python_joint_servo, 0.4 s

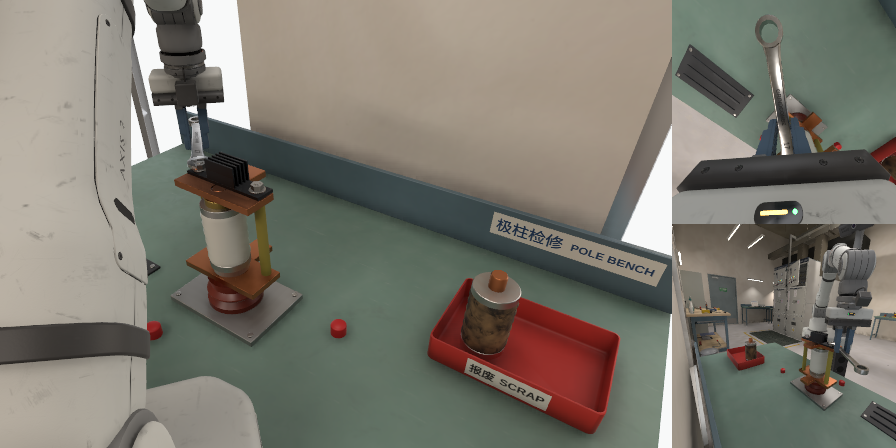R joints -81 44 69 1 67 -4, 154 652 261, -2 -1 -100, 100 -9 -2, 18. Torso joints 526. Base. Camera 162 -135 594, 25 79 -56, 95 -30 0
arm.servo_j([-1.418, 0.773, 1.204, 0.019, 1.178, -0.073])
arm.gripper.move(0.018)
torso.move(0.526)
base.move(0.000, 0.000, 0.000)

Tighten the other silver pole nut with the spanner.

arm.servo_j([-1.378, 0.764, 1.219, -0.002, 1.163, 0.187])
arm.gripper.move(0.000)
